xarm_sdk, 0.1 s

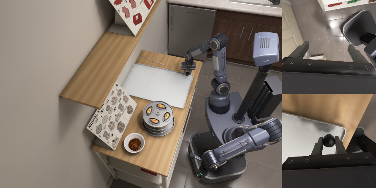R 209 -485 59, 0 0 -100, -98 21 0, 32. L 377 343 181, 6 -6 -100, -70 -71 0, 110. Base. Camera 664 682 1503, -2 -59 -81, -98 16 -10
right.set_servo_cartesian([208.7, -484.5, 58.9, -179.8, -0.2, -101.9])
right.set_gripper_position(249)
left.set_servo_cartesian([376.6, 342.9, 181.0, -179.9, -5.1, -44.5])
left.set_gripper_position(850)
base.move(0.0, 0.0, 0.0)

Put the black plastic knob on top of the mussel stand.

right.set_servo_cartesian([208.4, -484.3, 58.6, -179.8, -0.2, -101.9])
right.set_gripper_position(3)
left.set_servo_cartesian([376.7, 342.8, 181.0, -179.9, -5.0, -44.5])
base.move(-0.1, 0.1, 0.0)
